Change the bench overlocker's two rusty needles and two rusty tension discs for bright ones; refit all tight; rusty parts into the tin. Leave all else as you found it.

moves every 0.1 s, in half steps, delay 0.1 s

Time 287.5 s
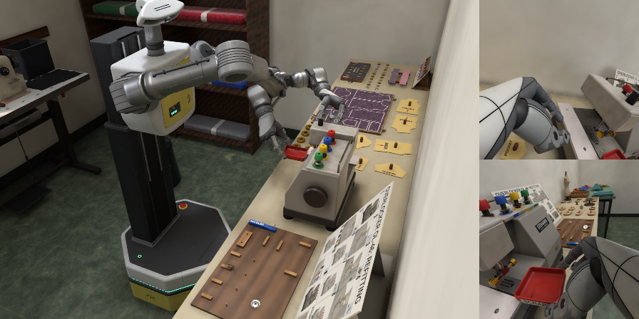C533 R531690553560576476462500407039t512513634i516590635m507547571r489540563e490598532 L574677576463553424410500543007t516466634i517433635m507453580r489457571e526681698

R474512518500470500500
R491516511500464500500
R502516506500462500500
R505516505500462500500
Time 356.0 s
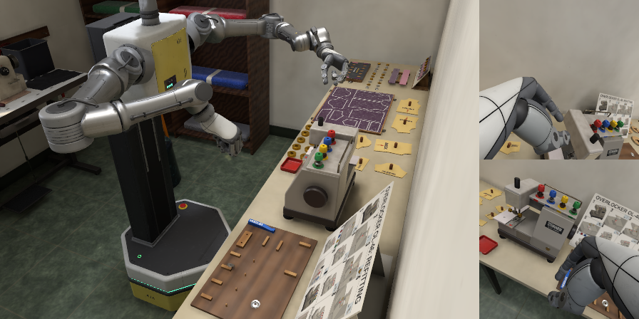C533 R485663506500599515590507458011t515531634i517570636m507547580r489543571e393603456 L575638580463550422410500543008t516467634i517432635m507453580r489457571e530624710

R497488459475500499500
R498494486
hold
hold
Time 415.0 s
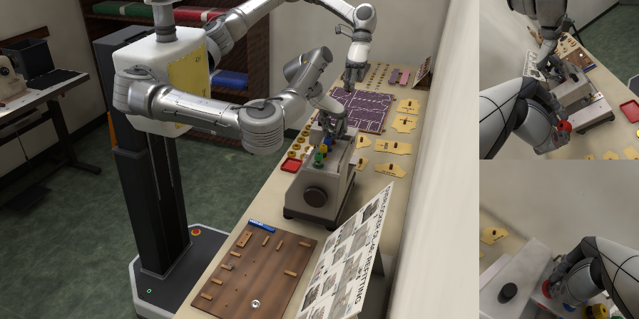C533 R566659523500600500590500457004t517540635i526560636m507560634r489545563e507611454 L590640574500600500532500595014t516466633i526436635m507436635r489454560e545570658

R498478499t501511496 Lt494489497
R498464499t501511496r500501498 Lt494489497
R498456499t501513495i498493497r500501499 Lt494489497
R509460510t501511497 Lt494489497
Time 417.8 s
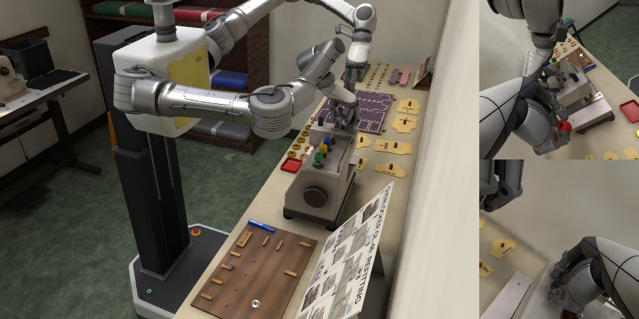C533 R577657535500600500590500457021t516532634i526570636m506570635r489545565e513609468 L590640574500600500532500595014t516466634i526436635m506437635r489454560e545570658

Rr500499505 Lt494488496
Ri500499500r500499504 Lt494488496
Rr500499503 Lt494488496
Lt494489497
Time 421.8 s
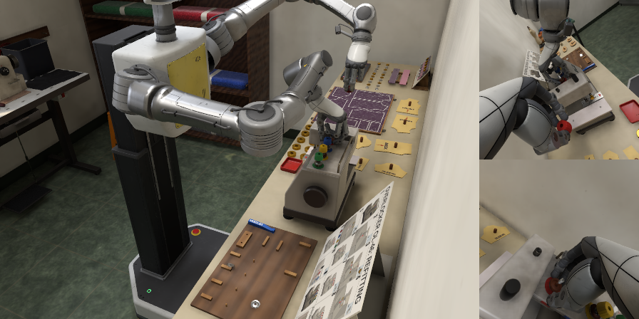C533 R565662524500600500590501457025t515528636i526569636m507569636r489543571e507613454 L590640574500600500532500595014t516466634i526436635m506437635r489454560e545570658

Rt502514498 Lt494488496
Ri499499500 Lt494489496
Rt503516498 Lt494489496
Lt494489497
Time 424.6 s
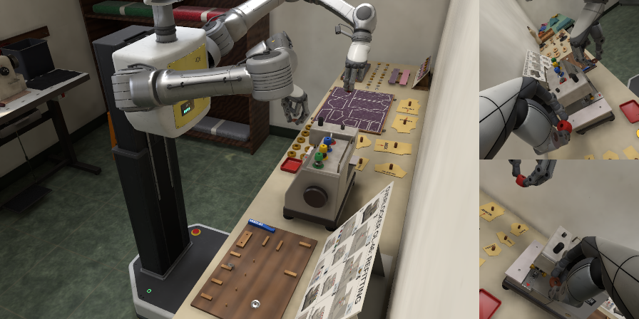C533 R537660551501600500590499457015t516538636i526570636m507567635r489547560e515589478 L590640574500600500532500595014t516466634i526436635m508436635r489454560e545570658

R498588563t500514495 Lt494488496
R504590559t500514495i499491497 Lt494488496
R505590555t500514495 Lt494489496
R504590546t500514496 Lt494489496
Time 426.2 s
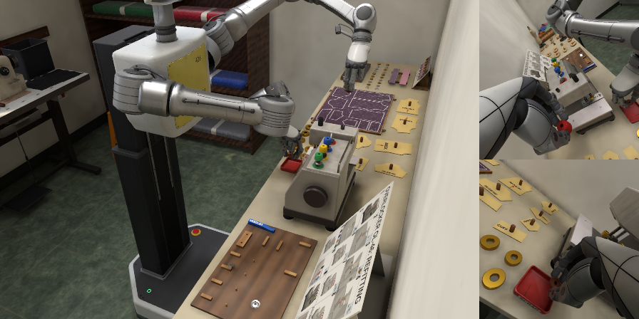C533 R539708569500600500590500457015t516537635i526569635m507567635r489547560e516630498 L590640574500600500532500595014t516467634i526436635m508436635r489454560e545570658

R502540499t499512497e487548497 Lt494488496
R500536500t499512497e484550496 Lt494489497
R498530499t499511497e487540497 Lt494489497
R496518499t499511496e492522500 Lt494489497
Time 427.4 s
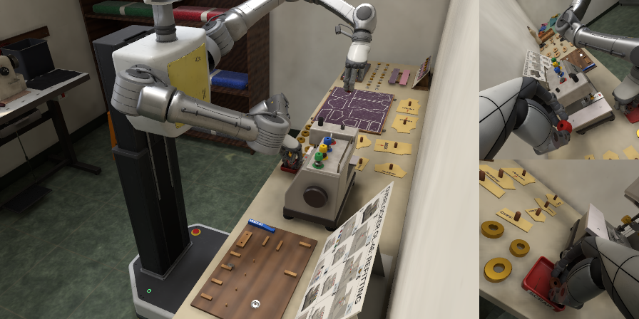C533 R540717569501600500590499457018t516535635i527570636m507567634r489547560e513640497 L590640574500600500532500595014t516467634i526436635m507436635r489454560e545570658

Ri500502500 Lt494488496
Rt500498500i500503500m500504501 Lt494489496
Rt499496500i500504500m500507501 Lt494489497i499505498
Ri500502500m500508501 Lt494489497m500506497
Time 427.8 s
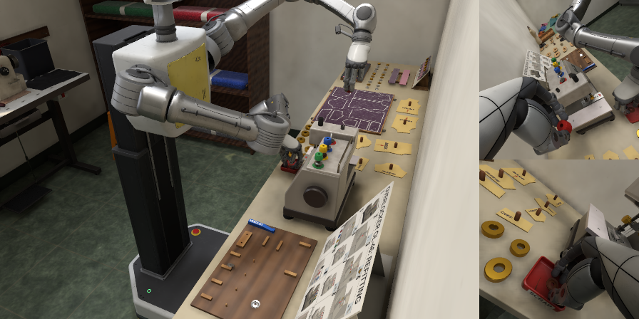C533 R539717569500600500590499457020t516534635i526573636m507568634r489547560e513640497 L590640574500600500532500595014t516466633i526436635m507436635r489454560e545570658

Rm501508501 Lt494489497
Rt499496500i500498500m501509502 Lt494488496
Rt499495500 Lt494488497i499504499
Rt499494500i500497500m501509502 Lt494488497
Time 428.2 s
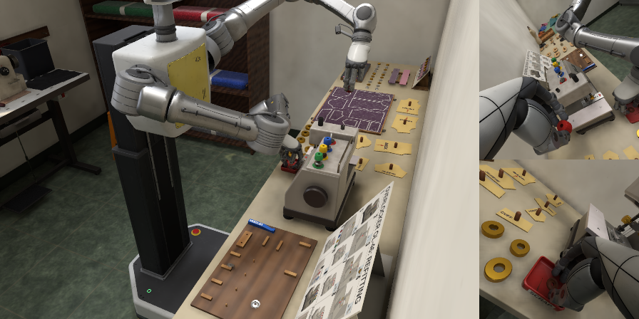C533 R539717569500600500590499457021t516535634i527573636m507570633r489547560e513640497 L590640574500600500532500595014t516466634i526436635m507436635r489454560e545570658

Lt494488497
Rt499493501m500509503 Lt494489496
Rt499492501m500509503 Lt494489496
Lt494489496
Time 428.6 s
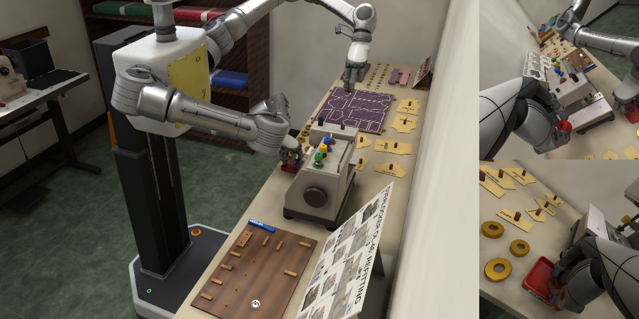C533 R540717569501600500590499457021t516534634i527571636m507571633r489547560e513640497 L590640574500600500532500595014t516466634i526436635m507436635r489454560e545570658

R498500499t498491502m500510504 Lt494489496
R498484499 Lt494489496
R496464499t498491502 Lt494489497
R488452503m501507502 Lt494489497
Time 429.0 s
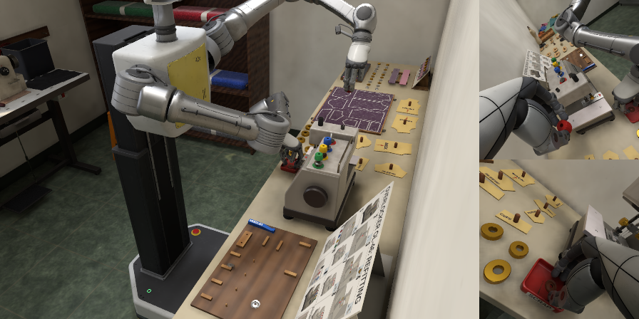C533 R539713569500600500590500457030t515529635i527571636m507578637r489547560e513638497 L590641574500600500532500595014t516466633i526436635m507436635r489454560e545570658

R479446508t500497500m500499500r500499502 Lt494489497
R474450511t500502499i499500500m500493498r500498505 Lt494489497
R474458511t501504499m499492498r500499506 Lt494489497
R483474507t501504499m499494499r500499506 Lt494489497
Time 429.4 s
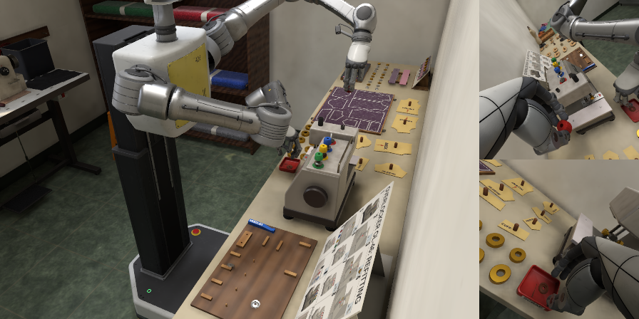C533 R535703571500600500590500457029t515528635i526571636m507574636r489545564e515633498 L590640574500600500532500595014t516466634i526436635m507436635r489454560e545570658

Rm500496500r500499505 Lt494488496
R498498499m500498500r500498505 Lt494488496
R498498499 Lt494489496
Lt494489496
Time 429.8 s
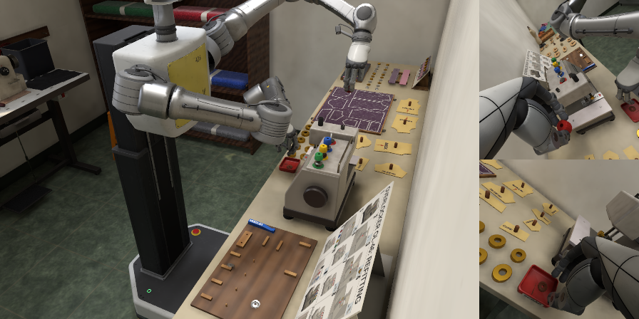C533 R534702571500600500590500457025t515530634i526571636m507571636r489543571e515632498 L590640574500600500532500595014t516466633i526436635m507436635r489454560e545570658

Rt500497501i500505501m500497498 Lt494489497
Rt498485502i498518503m499485486 Lt494489497
Rt495471501i495531501m499477467 Lt494489497
Rt495465498i492534498m499480453 Lt494489497
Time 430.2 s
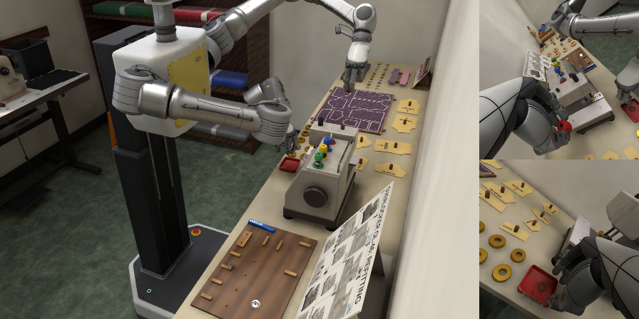C533 R534702571500600500590500457039t513517636i524588638m506556621r489543571e515632498 L590640574500600500532500595014t516466633i526436635m507436635r489454560e545570658

Rt496473497i494524496m501491461 Lt494489497
Ri495512497m501499481 Lt494489497
Rm501500494 Lt494489496
Rm500501497 Lt494489496
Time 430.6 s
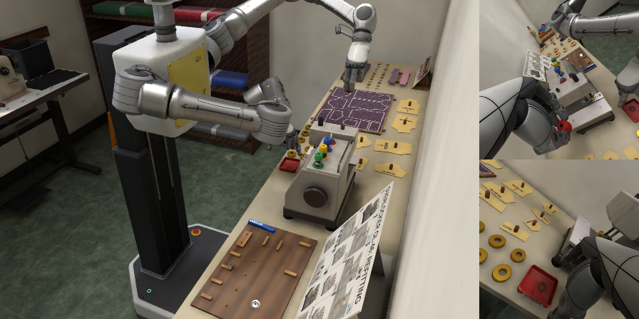C533 R534702571500600500590500457073t509490633i517612635m507547583r489543571e515632498 L590640574500600500532500595014t516466634i526436635m507436635r489454560e545570658

R495498497t501503500i500499500 Lt494489496
R485498475t501506501i500495501e498508476 Lt494489497
R473498447t501509501i500492501m500500499e500490454 Lt494489497
R462500423t502510501i500490501e508452444 Lt494489497
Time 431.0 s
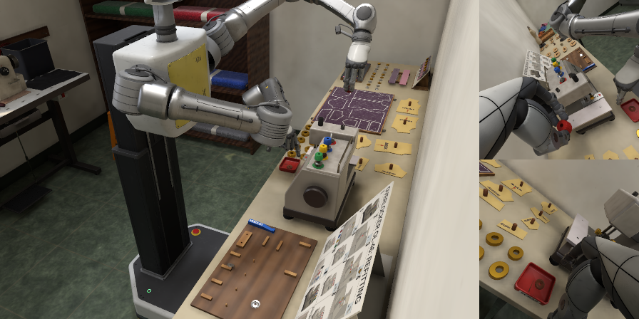C533 R532702566500600500590500457066t510496634i516607635m506547581r489543571e515631493 L590640574500600500532500595014t516466633i526436635m507436635r489454560e545570658

R457500410t502511500i500490500e506438440 Lt494489497
R455498404t502509498i500490498e497458428 Lt494489497
R455498404t502509495i500489495 Lt494489497
R453500405t502509492i500489491 Lt494489497
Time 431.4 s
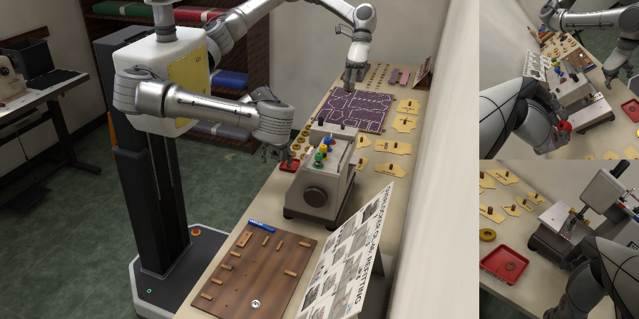C533 R523702546501600501590500457045t512509632i516593634m507547580r489543571e515622478 L590640574500600500532500595014t516466634i526436635m507436635r489454560e545570658

R453500405t503510490i500490490 Lt494489496
R453500405t502510492i500490493 Lt494489496
R454500407t502510496i501491497e467488416 Lt494489496
R454500407i500496499 Lt494489497
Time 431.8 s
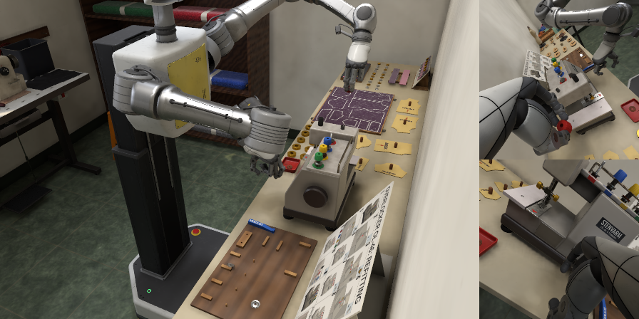C533 R513702526501600501590500457026t515521622i517580624m507547580r489543571e509619460 L590640574500600500532500595014t516466633i526436635m507436635r489454560e545570658

R453500405i501496500 Lt494489497
R453500405t498495503i500497499 Lt494489497
R458500406t499492502i500499500 Lt494489497
R467502403t500497499 Lt494489497
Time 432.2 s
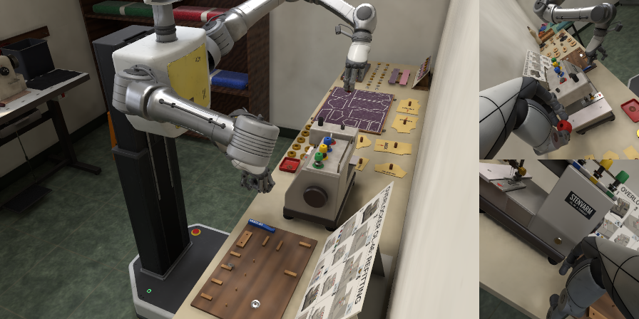C533 R504703506500600501590500457026t514520625i517576623m507547580r489543571e498614442 L590640574500600500532500595014t516466633i526436635m507436635r489454560e545570658

R479504400t501502497 Lt494489497
R493506398t501504498 Lt494489497
R504506399t501504500e406456422 Lt494489496
R505508397t500502500i500498500e397460427 Lt494489496
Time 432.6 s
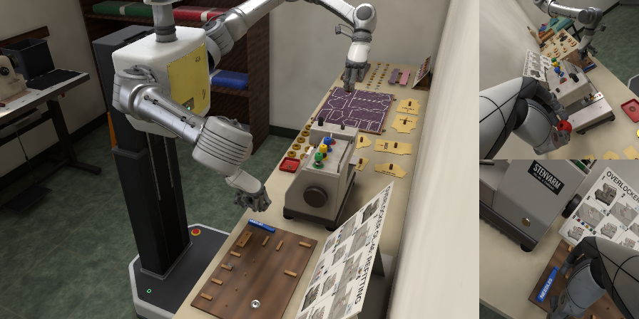C533 R502704484500600500590500457024t515522622i517576624m507547580r489543571e480604424 L590640574500600500532500595014t516466634i526436635m507436635r489454560e545570658

R497508399t500505499i501494498m500500498r500500498 Lt494489496
R482508405499502498500t500502500i500499500m500500501r500500501 Lt494489497i499505498
R464510414499502496500i500501500m500500501r500500501 Lt494489497
R451512428 Lt494489497
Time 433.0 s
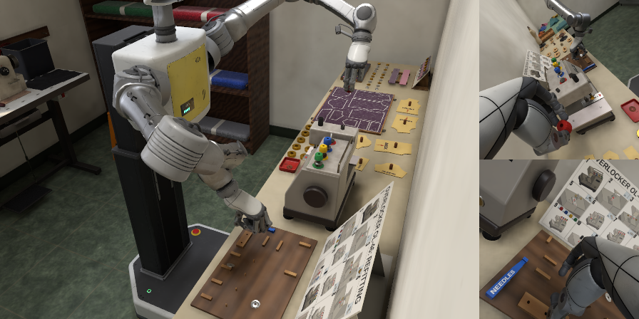C533 R499706463501600500590499457019t516525622i517574623m507547580r489543571e458598412 L590640574500600500532500595014t516467633i526437635m507436635r489454560e545570658

R446512446499500496500e372524458 Lt494488497i499504499
R446510455i500501500e325564459 Lt494488497
R446508453499500496500e308570472 Lt494488497
R445508451499500496500e325554496 Lt494489497e505502495
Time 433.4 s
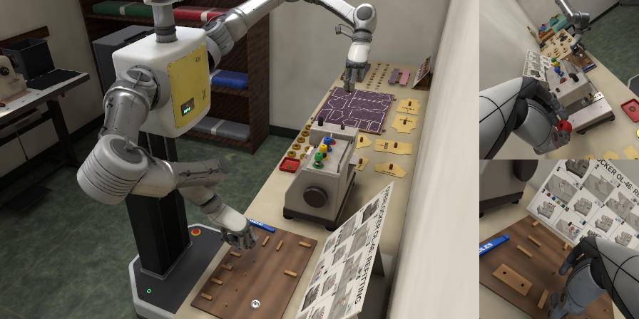C533 R488709452503600499590497457021t515525622i517576623m507547580r489543572e424607404 L590640573500600500532500595014t516466634i526436635m507436635r489454560e545570658

R448508454498500494500e347540511 Lt494489496e505502495
R451508457e368526519 Lt494489496e505500495
R457506464499500496500e402514521 Lt494489496e505500495
R476504480e447506512 Lt494489497
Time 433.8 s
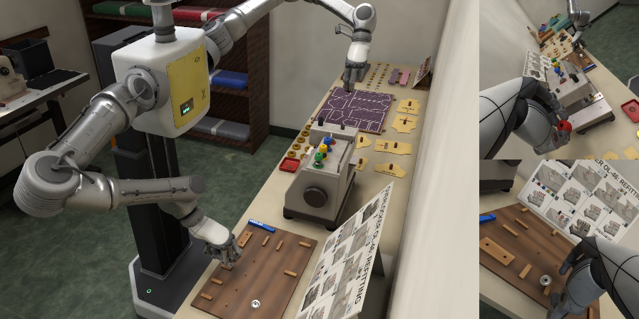C533 R477711443505600498590495457021t515525622i517576623m507547580r489543572e396612408 L589640573500600500532500595014t516466633i526436635m507436635r489454560e545570658

Re485506504 Lt494489497
Lt494489497
Lt494489497
Lt494489497
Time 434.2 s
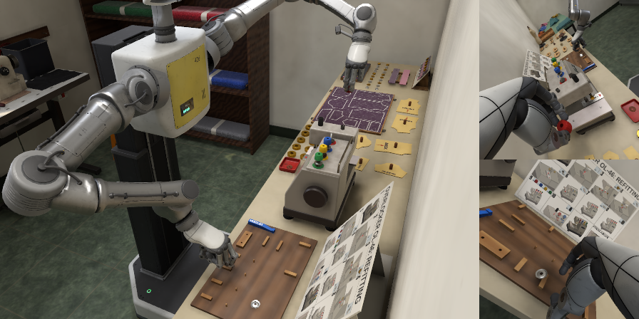C533 R477711442505600498590494457021t515525622i517576623m507547580r489543572e394613408 L590640573500600500532500595014t516466634i526436635m507436635r489454560e545570658

Lt494489497
R497498503 Lt494489497
R499498504 Lt494489496
Lt494488496
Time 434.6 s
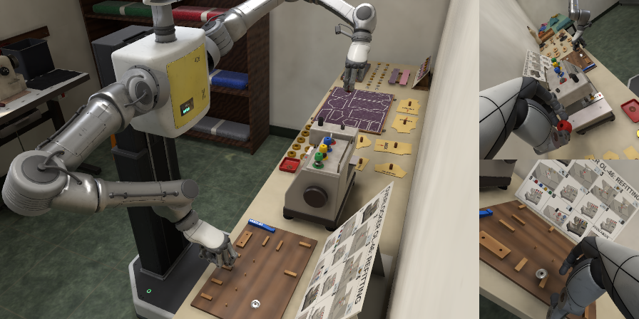C533 R476711442505600498590494457021t515525622i517576623m507547580r489543572e394613408 L590640573500600500532500595014t516466634i526436635m507436635r489454560e545570658

Lt494488496
Lt494489497
R498500501 Lt494489497
R497510503e491526506 Lt494489497
R496524507e476552511 Lt494489497
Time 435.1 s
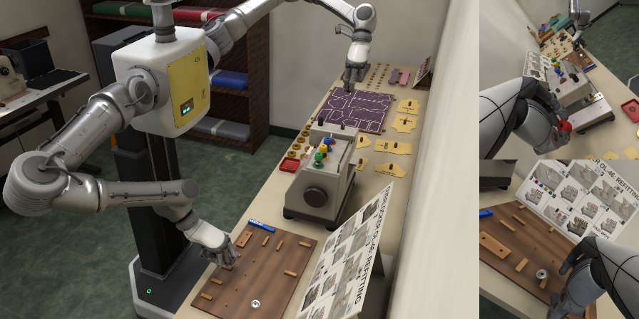C533 R477711442506600498590494457021t515525622i517576623m507547580r489543572e393615409 L590640573500600500532500595014t516466634i526436635m507436635r489454560e545570658

R496530509e471564514 Lt494489497
R498526509e472564518 Lt494489497
R501516510e481548514 Lt494488496
R501506510 Lt494488496
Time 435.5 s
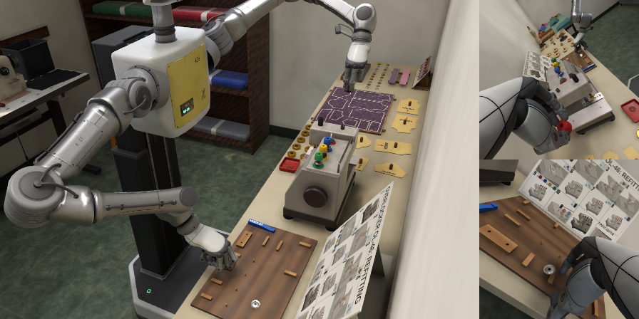C533 R476717444505600498590495457021t515525622i517576623m507547581r489543572e387627412 L590640573500600500532500595014t516466634i526436635m507436635r489454560e545570658

R503500512 Lt494488496
R506498513 Lt494489497
R506500513 Lt494489497
R504500514498500501500e502526506 Lt494489497
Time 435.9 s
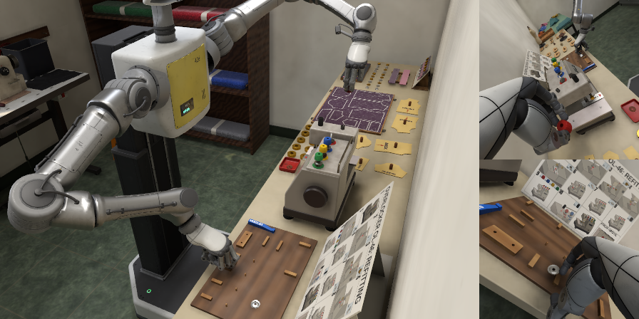C533 R478718447505600498590494457021t515525622i517576623m507547581r489543572e388630412 L590640573500600500532500595014t516466634i526436635m507436635r489454560e545570658

R504502514e500528506 Lt494489496
R504502514e500526506 Lt494488496
R502502508 Lt494489496
Lt494489497
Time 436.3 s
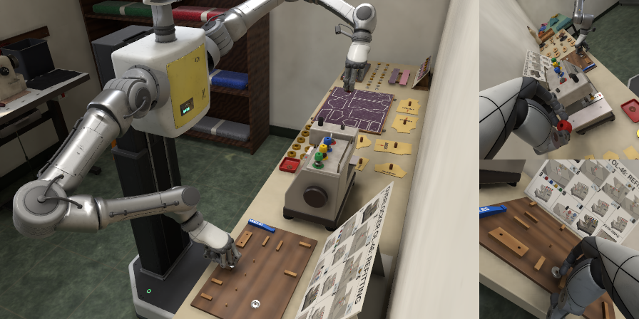C533 R479718449505600497590494457021t515525622i517576623m507547581r489543572e387635413 L590640573500600500532500595014t516466633i526436635m507436635r489454560e545570658

Lt494489497
R498498501 Lt494489497
Lt494489497
R498488501 Lt494489497
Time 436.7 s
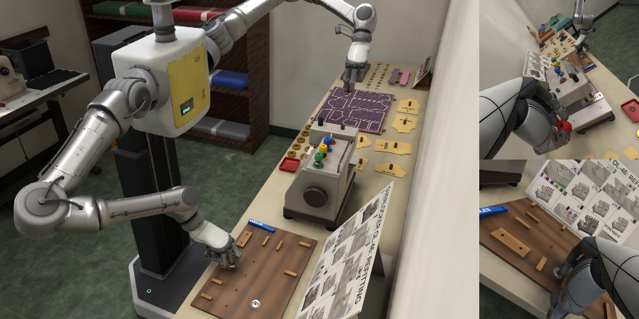C533 R479718449505600497590494457021t515525622i517576623m507547581r489543572e387635413 L590640573500600500532500595014t516466634i526436635m507436635r489454560e545570658

R500476500 Lt494488497
R508470500 Lt494488497
R518472497 Lt494488496
R526476497 Lt494488496
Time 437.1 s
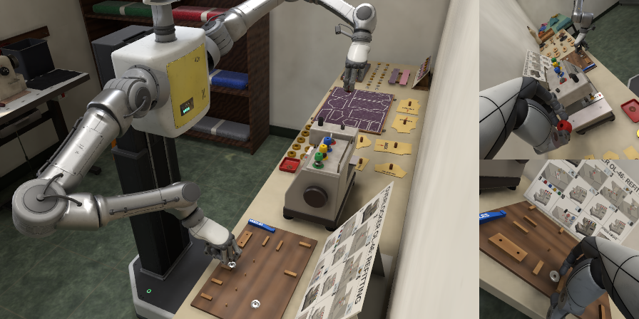C533 R480714449505600497590494457021t515525622i517576623m507547580r489543572e389632412 L590640573500600500532500595014t516466634i526436635m507436635r489454560e545570658

R528480496 Lt494489496
R518486497 Lt494489496
Lt494489496
Lt494489497
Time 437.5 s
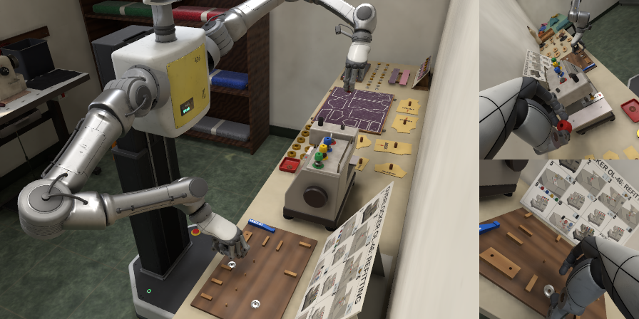C533 R485710448505600497590494457021t515525622i517576623m507547581r489543572e392632411 L590640573500600500532500595014t516466633i526436635m507436635r489454560e545570658

Lt494489497
Lt494489497
R499500498 Lt494489497
R498500494 Lt494489497
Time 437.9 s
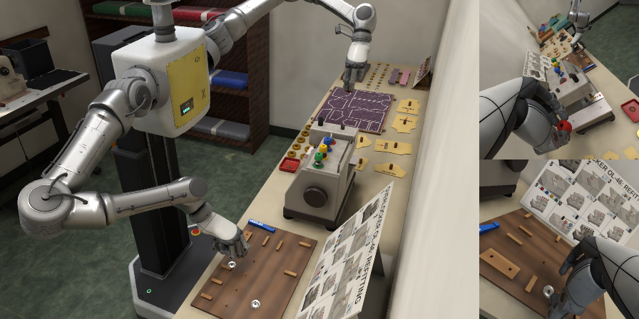C533 R485710448505600497590494457021t515525622i517576623m507547581r489543572e392632411 L590640573500600500532500595014t516466634i526436635m507436635r489454560e545570658

Lt494488497
R498498499 Lt494488496
Lt494488496
Lt494489496
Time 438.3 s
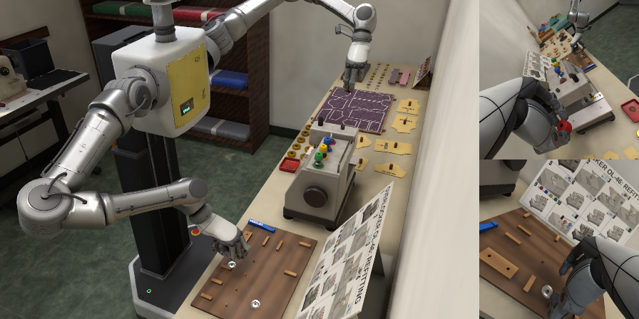C533 R485710447505600497590494457021t515525622i517576623m507547581r489543572e392631411 L590640573500600500532500595014t516466634i526436635m507436635r489454560e545570658

Lt494489496
Lt494489497
R498506501 Lt494489497
R498522501 Lt494489497
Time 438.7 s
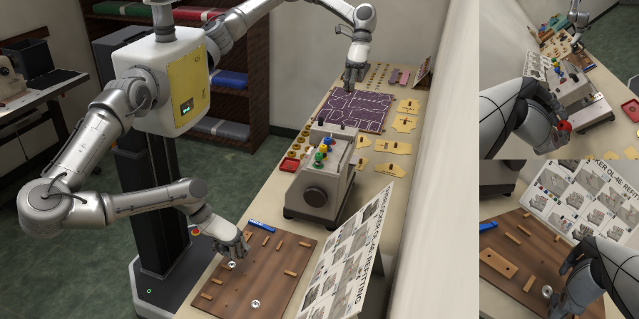C533 R485710447505600497590494457021t515525622i517576623m507547581r489543572e392632411 L590640573500600500532500595014t516466633i526436635m507436635r489454560e545570658

R498534501501500498500 Lt494488497
R498532501 Lt494488497
R498526501 Lt494488496
R499522502 Lt494488496
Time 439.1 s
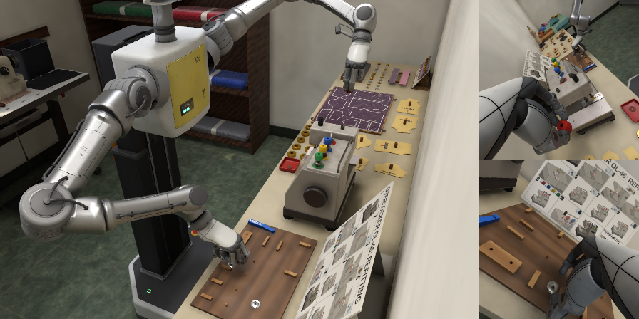C533 R485717447506600498590494457021t515525622i517576623m507547581r489543572e391636413 L590640573500600500532500595014t516466634i526436635m507436635r489454560e545570658

R499516502 Lt494489496
R498506501 Lt494489496
Lt494489497
Lt494489497
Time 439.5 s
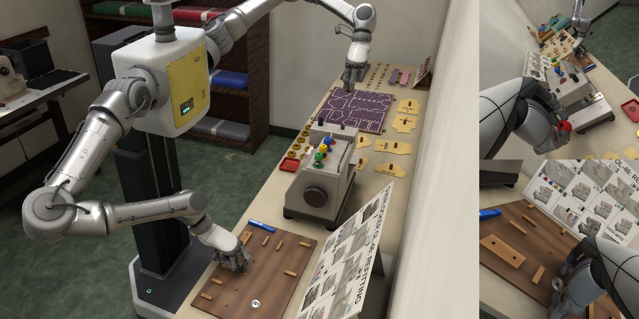C533 R485720447506600498590494457020t516525622i517576623m507547581r489543572e391638413 L590640574500600500532500595014t516466633i526436635m507436635r489454560e545570658

Lt494489497
Rt500502500i500498500 Lt494488496
Rt500504500i500495500 Lt494488496
Lt494488496
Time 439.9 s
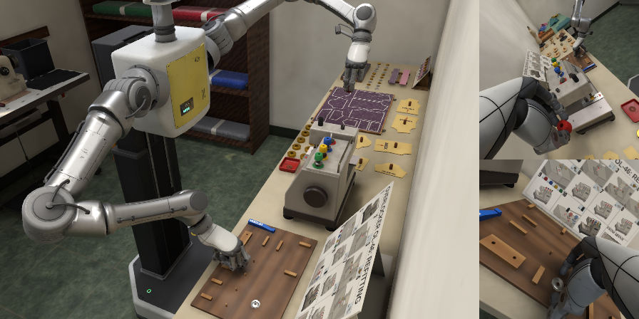C533 R485720447506600498590494457019t516526622i517575623m507547580r489543572e391638413 L590640573500600500532500595014t516466633i526436635m507436635r489454560e545570658

Ri501495500 Lt494489497
Rt501504500i501495500 Lt494489497
Lt494489497
Rt500504500i500495500 Lt494488496
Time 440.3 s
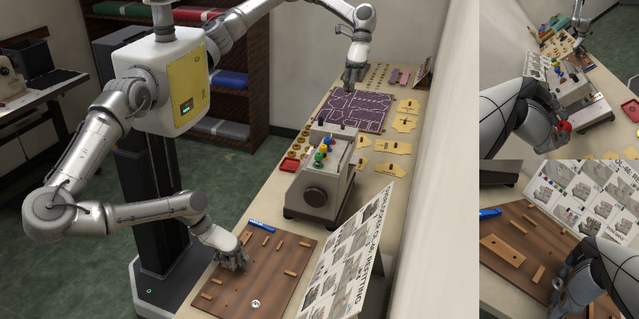C533 R485720447506600498590494457013t516529622i518569624m507547580r489543572e391638413 L590640573500600500532500595014t516466634i526436635m507436635r489454560e545570658

Rt500504501i500495500 Lt494488496
Ri500495500 Lt494488496
Rt501504501i500501500 Lt494489497
Rt501505500 Lt494489497
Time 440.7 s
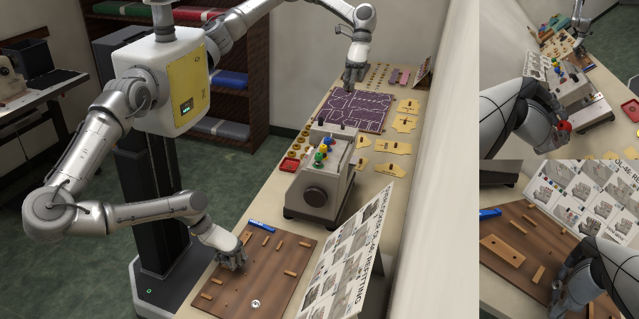C533 R485720447506600498590494457009t516531622i519565624m507547580r489543572e391638413 L590640574500600500532500595014t516466633i526436635m507436635r489454560e545570658

Rt501505500 Lt494489497
Rt501505500 Lt494488496
Rt501505500 Lt494488496
Lt494488496
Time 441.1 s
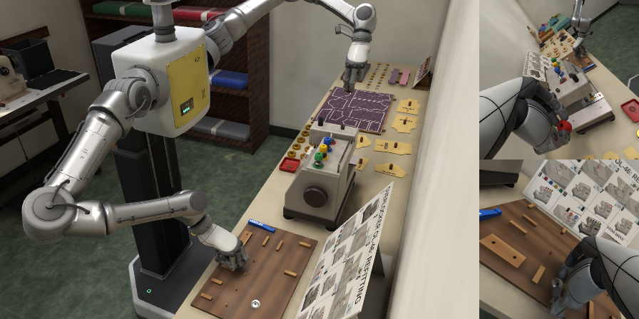C533 R485720447506600498590494457006t517535622i518568624m507547581r489543572e391638413 L590640573500600500532500595014t516466634i526436635m507436635r489454560e545570658

Rt500501500i500499500 Lt494489497
Rt500504499i500494498m500500498r500500498 Lt494489497
Ri501494498m500500497r500500497 Lt494489497
Rt500505499m500500496r500500497 Lt494488496
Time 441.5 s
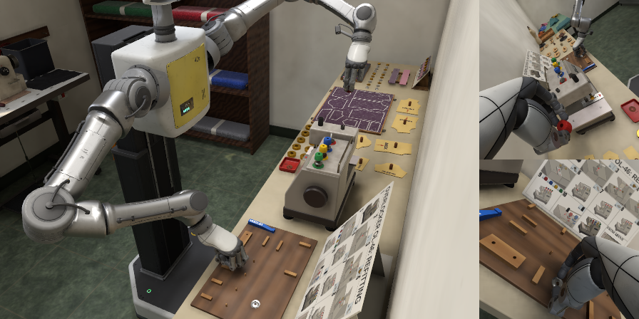C533 R485720447506600498590494457006t517535622i518567624m507547579r489543570e391638413 L590640573500600500532500595014t516466634i526436635m507436635r489454560e545570658

Rt500506498i501494497m500500497r500500497 Lt494488496
Rt501507498i501493497m500500497r500500497 Lt494488496
Rt501508498i501492497m500500497r500500497 Lt494489496
Lt494489497m500506498
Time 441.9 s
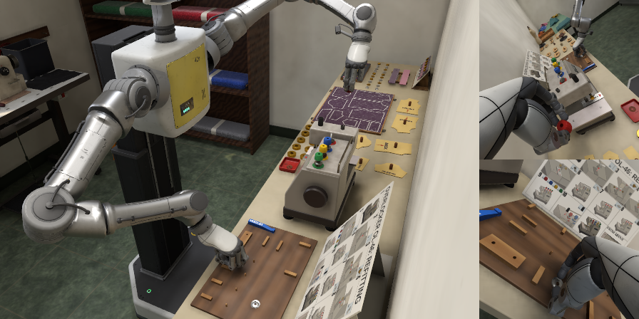C533 R485720447506600498590494457006t517535622i518567624m507547575r489543566e391638413 L590640573500600500532500595014t516466633i526436635m507436635r489454560e545570658

R498498501t501509497i502491496m500500497r500501497 Lt494489497
R498492501t501510497i502490496m500500497 Lt494489497
R500482500501500502500t501511496i502489495m500500497r500501497 Lt494488496
R500472500501500504500t501511496i501488495m500500497r500501498 Lt494488496
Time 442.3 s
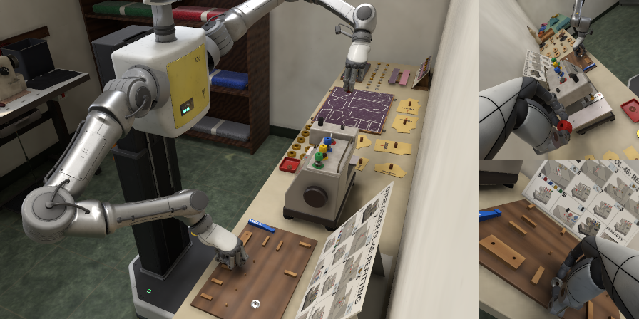C533 R485718447505600498590494457006t517536622i519567624m507547571r489544563e391637413 L590640573500600500532500595014t516466634i526436635m507436635r489454560e545570658

R498466501502500506500t501512496m500501497r500501498 Lt494488496
R498462501502500508500t501512496r500501498 Lt494489496
R500466500504500507500t501512496r500501498 Lt494489496
R500480500t501512496 Lt494489497
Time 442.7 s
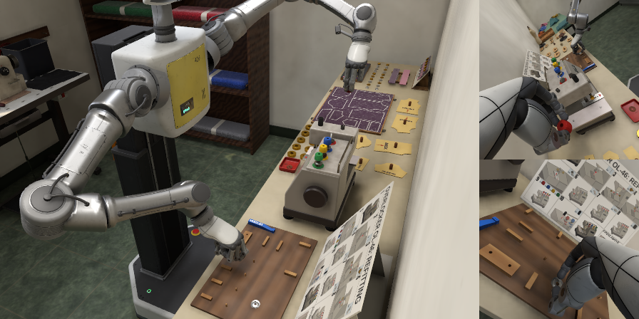C533 R485711447501600500590499457006t517536623i518567624m507548568r489546561e393631410 L590640573500600500532500595014t516466633i526436635m507436635r489454560e545570658

R498494501t501511496m500500499 Lt494489497
Rt501511496 Lt494489497
Rt501512496 Lt494489496
Rt501512496 Lt494489496
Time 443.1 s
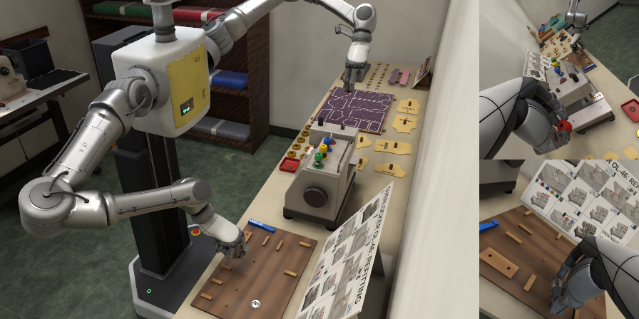C533 R485710447500600500590500457006t517536623i518567624m507548568r489546560e393630410 L590640573500600500532500595014t516466633i526436635m507436635r489454560e545570658

Rt501512496 Lt494489496
R500500500t501512496 Lt494489497
Rt501512496 Lt494489497
Rt501512496 Lt494489497
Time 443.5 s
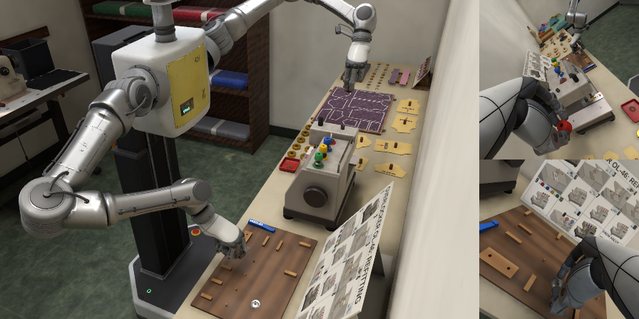C533 R485710447500600500590500457006t517536623i518567624m507548568r489546560e394630410 L590640573500600500532500595014t516466633i526436635m507436635r489454560e545570658

Rt501512496 Lt494489497
Rt501512496 Lt494489497
R498496501t501512495 Lt494489497
R506474500t501512495 Lt494489497m499506497
R519446501t501511495 Lt494489497
